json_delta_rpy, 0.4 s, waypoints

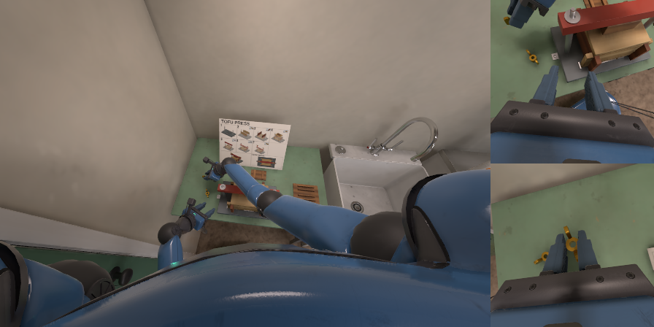R 570 148 95, 21 62 -76, 95 -31 0, 20. L 350 132 180, 55 -46 -70, -64 -76 -1, 44. Base. Camera 99 -10 943, 53 -7 -85, -14 -99 0

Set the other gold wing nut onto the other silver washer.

{"right": {"position": {"x": 0.1, "y": -43.0, "z": 23.2}, "rotation": {"roll": -0.1, "pitch": 0.0, "yaw": 0.5}, "grip": 0.00}, "left": {"position": {"x": 30.0, "y": 5.7, "z": -24.8}, "rotation": {"roll": 18.8, "pitch": -0.4, "yaw": -20.2}}, "base": {"forward": -0.2, "left": 0.1, "turn_left": 0.0}}
